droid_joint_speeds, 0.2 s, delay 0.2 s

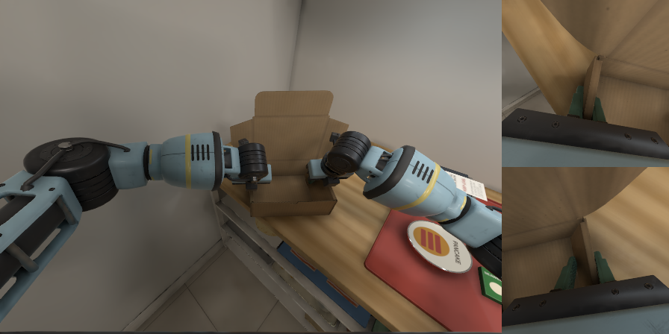R joints 81 40 -61 103 48 -87 50, 576 -218 41, 41 -1 -91, 3 -100 2, 34. L joints 107 10 -101 85 -124 74 -95, 581 1 23, 47 1 -89, 3 -100 0, 9. Torso joints 432. Base. Head 0 45. Camera 179 0 495, 71 0 -71, 0 -100 0

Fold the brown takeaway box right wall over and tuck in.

[-0.01, 0.02, 0.16, -0.27, 0.42, -0.01, -0.26, 0.80, 0.00, -0.01, 0.00, 0.00, 0.00, 0.01, 0.01, 0.96, -0.001, 0.000, 0.000, 0.00, 0.00, 0.00]
